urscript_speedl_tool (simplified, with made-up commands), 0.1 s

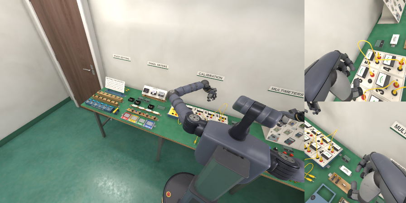R 888 668 595, -20 98 4, 21 0 98, 13, tips 17 27 107, 17 67 108, 6 43 74, -10 40 66, -22 40 59. L 594 768 944, 9 98 -20, -90 -1 -43, 11, tips 17 -28 106, 18 -65 108, 6 -44 74, -10 -40 66, -21 -40 59. Base. Camera 1040, 2 64 77, 100 -3 0

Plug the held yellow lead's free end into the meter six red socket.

right: speedl(in_tool([0.000, 0.000, 0.000, 0.00, 0.00, 0.00]), a=5)
right: rq_move(221)
right: set_thumb([0.000, 0.000, 0.000])
right: set_index([0.000, 0.000, 0.000])
right: set_middle([0.000, 0.000, 0.000])
right: set_ring([0.000, 0.000, 0.000])
right: set_little([0.000, 0.000, 0.000])
left: speedl(in_tool([-0.049, -0.168, 0.131, -0.02, 0.02, 0.15]), a=5)
left: rq_move(226)
left: set_thumb([0.000, 0.000, 0.000])
left: set_index([0.000, 0.000, 0.000])
left: set_middle([0.000, 0.000, 0.000])
left: set_ring([0.000, 0.000, 0.000])
left: set_little([0.000, 0.000, 0.000])
set_base([0.000, 0.000, 0.00])
